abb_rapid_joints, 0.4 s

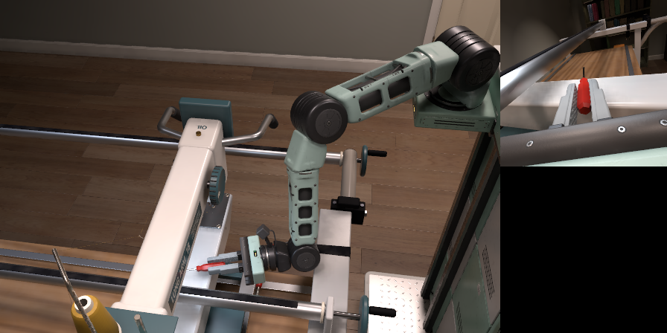R joints -31 90 22 82 14 -85 157, 765 300 215, 96 28 -4, 28 -96 0, 17. Torso joints 911. Camera 511 971 1275, 15 -68 -71, -98 -17 -4
MoveAbsJ [-30.8,90.0,21.8,82.0,14.3,-85.2,156.7], vmax, fine, tool0;
g_MoveTo 17.4;
Set_torso [911.4];

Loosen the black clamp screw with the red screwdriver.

MoveAbsJ [-27.2,86.1,23.6,97.1,21.8,-96.7,157.2], vmax, fine, tool0;
g_MoveTo 0.5;
Set_torso [912.8];
